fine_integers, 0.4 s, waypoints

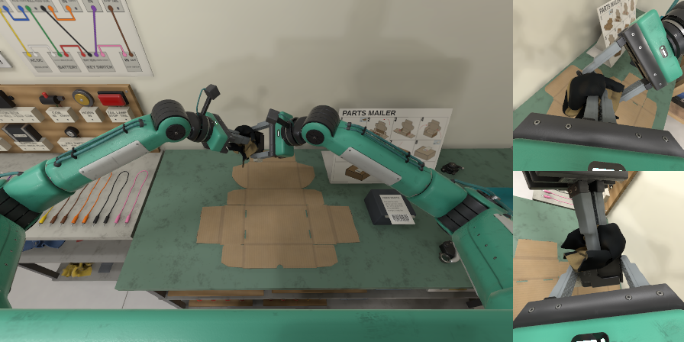R 607 3 301, 38 71 -59, 84 0 54, 72. L 599 36 321, 38 -72 -59, -88 -47 1, 3. Base. Head 0 50. Camera 134 0 739, 64 0 -77, 0 -100 0
60707,349,30066,-16511,-21098,-13320,7150,59893,3593,32083,20931,-12541,10647,338,0,0,0,12,8733

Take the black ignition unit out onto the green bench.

60551,588,30452,-16367,-21057,-13450,6171,59715,3409,31658,20941,-12554,10593,251,0,-1,-7,9,8727
